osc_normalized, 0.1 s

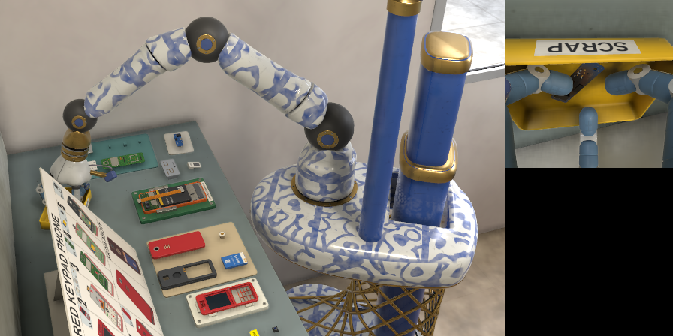R 652 187 12, 23 20 -95, 24 94 25, 33, tips 0 -24 132, 21 12 132, -21 12 133. Base. Camera -25 1240 1000, 17 -79 -59, -98 -21 0

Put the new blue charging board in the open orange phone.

[0.000, 0.000, 0.059, 0.000, 0.000, 0.000, 0.55, 0.000, 0.010, 0.000, -0.007, -0.004, -0.002, 0.007, -0.004, -0.001, 0.000, 0.000, 0.000]
